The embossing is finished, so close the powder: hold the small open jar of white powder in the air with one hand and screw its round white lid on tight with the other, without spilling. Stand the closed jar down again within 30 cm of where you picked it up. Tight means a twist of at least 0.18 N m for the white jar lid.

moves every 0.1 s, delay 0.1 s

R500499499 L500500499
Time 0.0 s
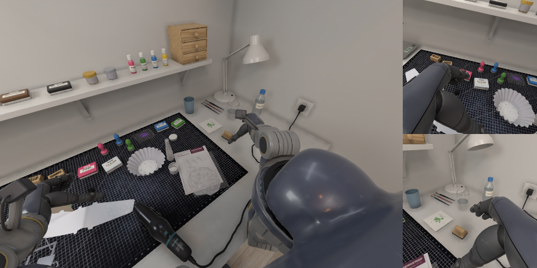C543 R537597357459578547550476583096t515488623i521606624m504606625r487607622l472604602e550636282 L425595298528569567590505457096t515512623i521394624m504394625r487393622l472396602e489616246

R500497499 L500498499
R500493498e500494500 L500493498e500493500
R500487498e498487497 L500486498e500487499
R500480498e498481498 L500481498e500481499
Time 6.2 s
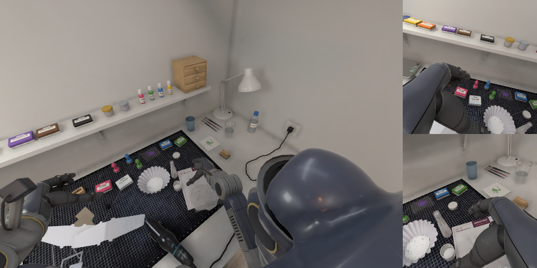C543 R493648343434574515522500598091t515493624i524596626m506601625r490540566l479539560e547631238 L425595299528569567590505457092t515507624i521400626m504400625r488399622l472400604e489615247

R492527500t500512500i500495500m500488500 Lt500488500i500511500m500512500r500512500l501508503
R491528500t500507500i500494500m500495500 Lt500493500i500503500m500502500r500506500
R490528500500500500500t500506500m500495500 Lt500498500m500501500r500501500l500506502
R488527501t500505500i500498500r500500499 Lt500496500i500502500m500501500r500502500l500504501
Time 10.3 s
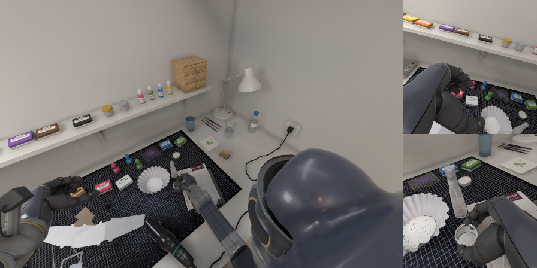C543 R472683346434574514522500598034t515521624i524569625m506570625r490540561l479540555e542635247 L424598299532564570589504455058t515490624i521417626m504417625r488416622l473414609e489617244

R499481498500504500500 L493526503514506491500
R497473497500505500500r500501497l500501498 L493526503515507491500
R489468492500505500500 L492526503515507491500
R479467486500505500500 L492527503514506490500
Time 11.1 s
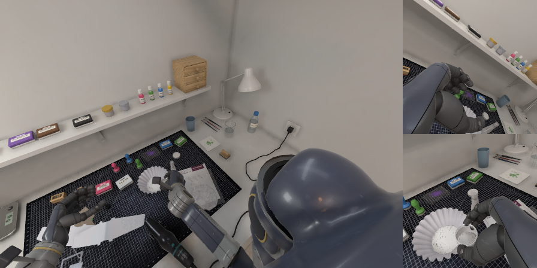C543 R458662338437574522533500594034t515521624i524569625m507570625r490542557l478541551e542636250 L418622303561520577578502438058t515490624i521417626m504417625r488416622l473414609e484626235

R465476479 L490541508509510491500
R466477479500501500500 L491543509506511492500
R466478480500502500500 L496542513504510494500
R466478480500502500500 L503538518503509494500
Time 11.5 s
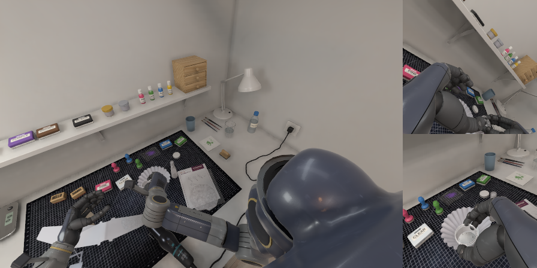C543 R443651330437574524535499594034t515521624i524569625m507570625r490542556l478542551e540638275 L415639307574502568568501426058t515490624i521417626m504417625r488416622l473414609e470631235

R470480481499502500500 L513526522502506496500
R476483484 L523513522501503498500
R486488490 L526503519e512495505
R496495496 L523499516e513495504
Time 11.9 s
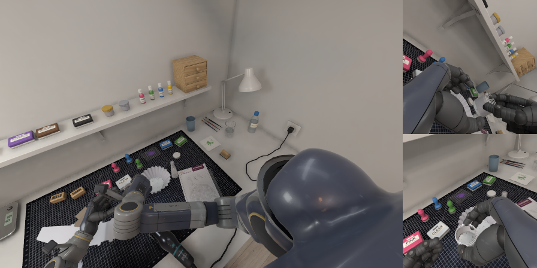C543 R431643322438574525538500593034t515521624i524569625m507570625r490542556l478542551e526633296 L422649316579496561561500421058t515490624i521417626m504417625r488416622l473414609e465631237

R500499499 L519499513
L514499509500500500500
L507499505
hold
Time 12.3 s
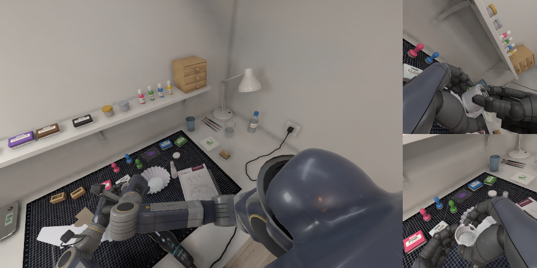C543 R430643322438574525538500593034t515521624i524569625m507570625r490542556l478542551e523632297 L428649321579496561561500421058t515490624i521417626m504417625r488416622l473414609e470629238

R501499499 L501499499
hold
hold
hold
hold
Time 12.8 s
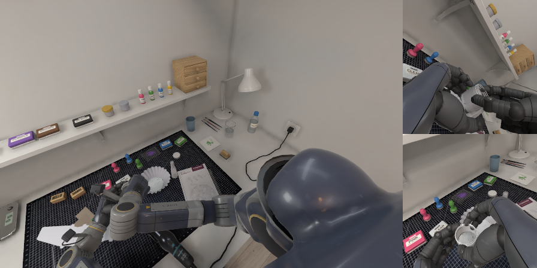C543 R431643322438574525538500593034t515521624i524569625m507570625r490542556l478542551e524632297 L429649322579496561561500421058t515490624i521417626m504417625r488416622l473414609e470629238

R501499499
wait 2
L500500500t500498500i500501500m500502500r500502500l500502500
L499501500t500495500i500505500m500505500r500505500l500505500
Lr500505500l500505500
L500500499t500495500i500505500m500505500r500505500l500505500
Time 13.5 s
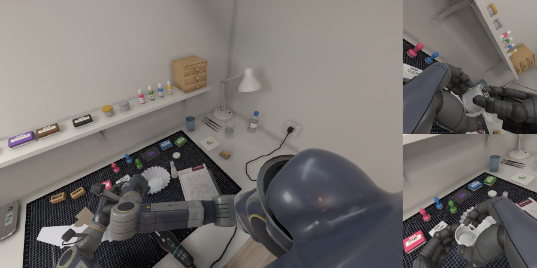C543 R431643322438574525538500593034t515521624i524569625m507570625r490542556l478542551e524632297 L428649322579496561561500421053t515487624i521420626m504420625r488419622l473417609e470629238

Lt500496500i500505500m500505500r500505500l500505500
Lt500496500i500506500m500505500r500505500l500505500
Lt500496500i500506500m500505500r500505500l500505500
Lt500496500i500506500m500505500r500505500l500505500
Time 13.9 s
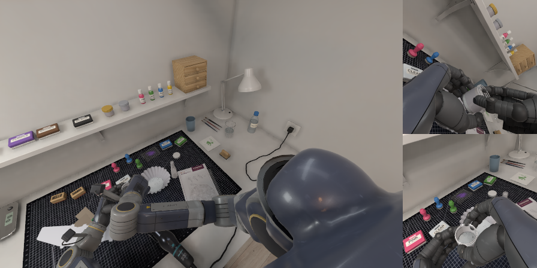C543 R431643322438574525538500593034t515521624i524569625m507570625r490542556l478542551e524632297 L428649322579496561561500421041t515482624i521426626m504426625r488425622l473424609e470629238

Lt500496500i500506500m500505500r500505500l500505500
Lt500501500i500501500m500505500r500505500l500505500
Lt500493499i500505499m500501500r500506500l500505500
Lt501478495i500512497m500504499
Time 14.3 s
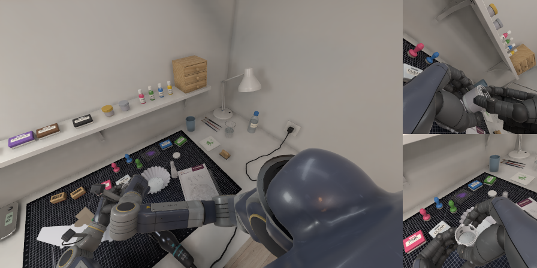C543 R431643322438574525538500593034t515521624i524569625m507570625r490542556l478542551e524632297 L428649322579496561562500421037t515482625i521429626m504430626r488431622l472430609e470629238

Lt503465489i499519494m500507497
Lt502473492i499515495m500507497
Lt503472492i499518495m500509497r500502500l500503500
Rt501512498i499495499m499494498 Lt503472491
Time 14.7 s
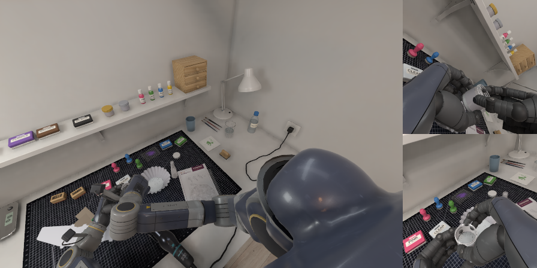C543 R431643322438574525538500593034t516521624i524569625m507570625r490542556l478542551e524632297 L428649322579496561561500421034t515478624i521429625m504429625r488435622l472432609e470629238

Rt500505499i500498499m500498499 Lt503471491i499519495m501510497r500502500
Rt500499500i500501500m500501500 Lt503470490i499520495
Rt500498500i500502500m501502500 Lt503469490m501511497
Rt500497500i500503500m500503500 Lt503468489i499521494r500501500
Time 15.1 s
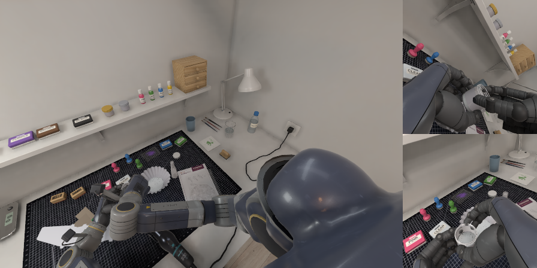C543 R431643322438574525538500593036t516520624i524571625m506571625r490542556l478542551e524632297 L428649322579496561561500421034t515477624i521429626m504429625r488437622l472435609e470629238

Rt500496500i500504500m500504500 Lt503467489i499522494m500512497l500501500
R501499498t499494500i500507500m500508500r500498503l500499501 Lt503466488i499523493r500501500
R505494497499500498500t499496500i500506500r500498506l501498505 Lm500513496r500501500
R510487496498500495500m500504500r500500505l500499504 Lt504465487i500524493l500501500
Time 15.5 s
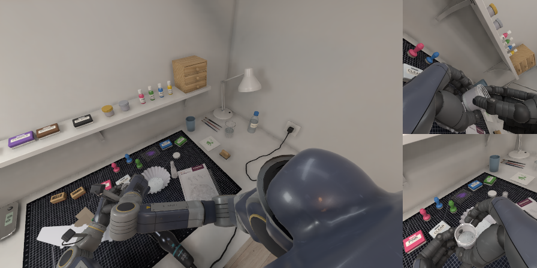C543 R431643322438575525538500593047t515515624i524577625m507577626r490541558l478541551e524632297 L428649322579496561561500421033t515477624i521429626m504429626r488438622l472436609e470629238

R516482499497500492500i500502500r500500503l501499506
R522482505496499489500r500500502 Lt504463486i499525492m501514495
R525488519495497487500l501499504 Lr500501500
R527495532495496486500r500500502l500500502 Lt504462485i498526492
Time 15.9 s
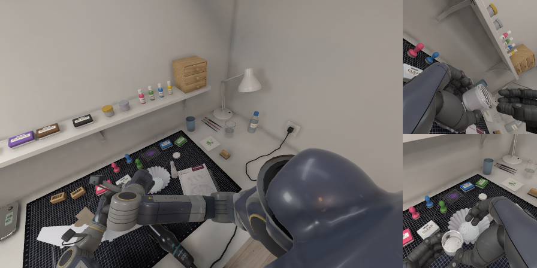C543 R439636323449584520536500593051t515514624i524579625m507580626r490541562l479539558e522631299 L428649322579496561561500421033t515477624i521429626m503429626r488438622l472437609e470629238

R526501540495495486500r500500502e512495515 Lt504461485l500501500
R524505542496495487500l500500501e513495516
R524506542497495488500r500500502e512495515
R524506541497495488500e511494514 L500499499i500527491m501516495r500501500l500501500
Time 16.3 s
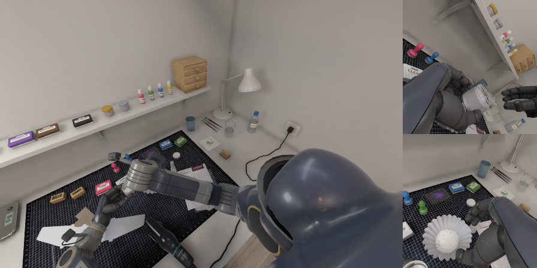C543 R450637340466593510530500596051t515514624i524580625m507580626r490541565l479539559e527629304 L428649322579496561561500421033t515477624i520429626m503429626r488439622l472438609e470629238

R523506542497495488500e509491515
R522507542497495488500e508490516
R522508542497494488500e507490517
R521510542498494488500e507489517
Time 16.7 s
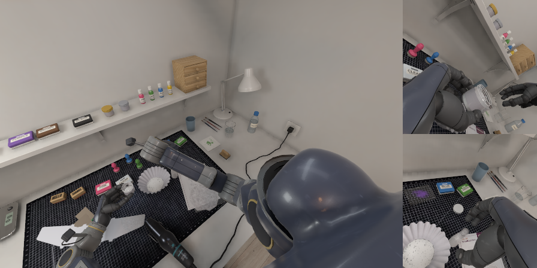C543 R461641359483598503522500598051t515514624i524580625m507580626r490541566l479539560e532626311 L428649322579496561561500421033t515477624i521429626m503429626r488440622l472438609e470629238

R516514542499492490500 Lt505460484
R511518541500490492500
R505523540500487494500
R500527538500485496500
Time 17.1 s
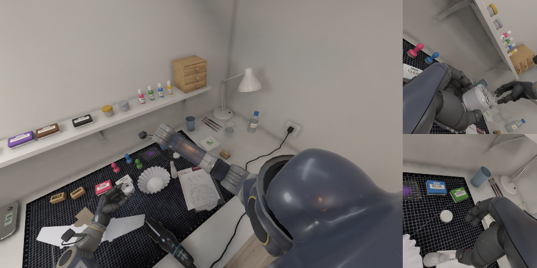C543 R468648377497600500508501600051t515514624i524580625m507580626r490541566l479539560e535622317 L428649322579496561561500421033t515477624i521429626m503429626r488440622l472438609e470629238

R495530536501484498500
R492532534501483500500
R491534531501482501500
R491536527501482501500
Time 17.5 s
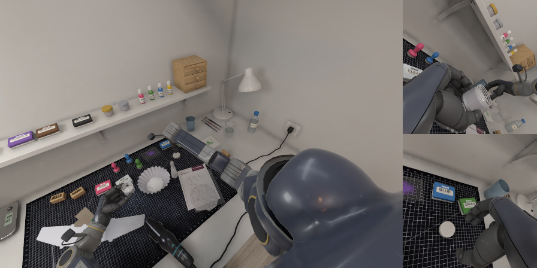C543 R466662394501600499483501599051t515514624i524580625m507580626r490541566l479539560e535618321 L428649322579496561561500421033t515477624i521429626m503429626r488440622l472438609e470629238

R493533517501484501500e494492507
R496527507501487501500
R498516500501492501500
hold
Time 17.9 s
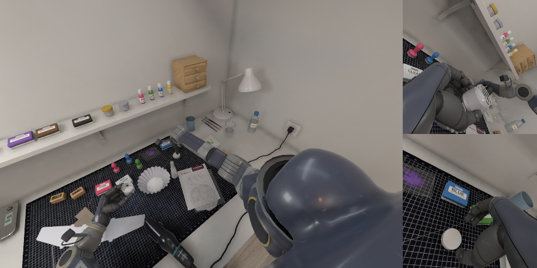C543 R464676401501600499463501593051t515514624i524580625m507580626r490541566l479539560e532615324 L428649321579496561561500421033t515477624i521429626m503429626r488440622l472438609e470629238

hold
hold
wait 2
R499499498
hold
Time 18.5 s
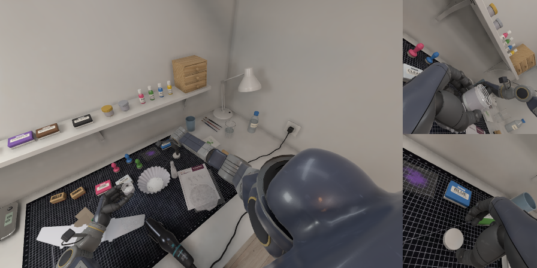C543 R464676401500600500462500592051t515514624i524580625m507580626r490541566l479539560e532615323 L428649322579496561561500421033t515477624i521429626m503429626r488440622l472438609e470629238

R499499498
hold
hold
hold
R500504498t500497500i500504500m500504500
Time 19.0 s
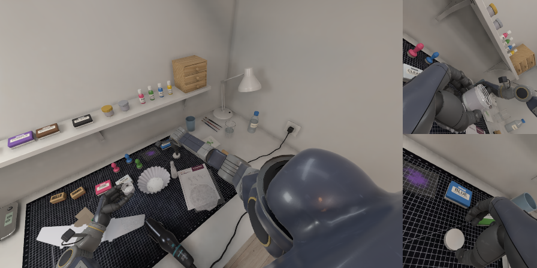C543 R463676400500600500462500592051t515514624i524580625m507580626r490541566l479539560e532615324 L428649322579496561561500421033t515477624i521429626m503429626r488440622l472438609e470629238

R500511498
R500517498t500497500
R500519498
R500517498
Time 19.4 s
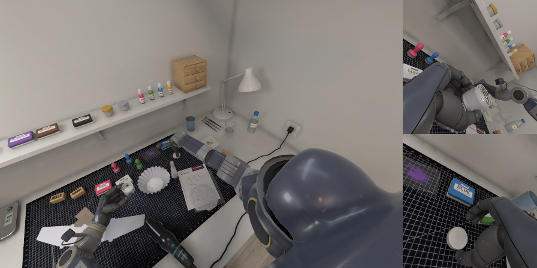C543 R463681400500600500462500592057t515511624i524583625m507583626r490541566l479539560e531616323 L428649322579496561561500421033t515477624i521429626m503429626r488440622l472438609e470629238

R501514499
R500509499
R500506499
R500502499
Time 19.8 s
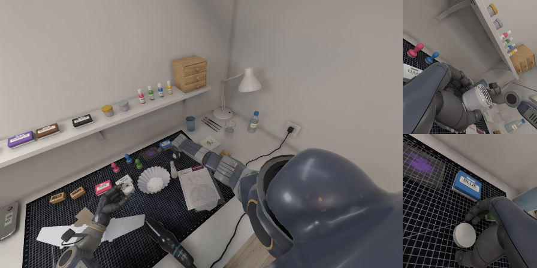C543 R463688400500600499462500592058t515511624i524583625m507584626r490541566l479539560e528616322 L428649322579496561561500421033t515477624i521429626m503429626r488440622l472438609e470629238

hold
R500499498
hold
Rt500505500i500495500m500496500
Rt500506500m500495500
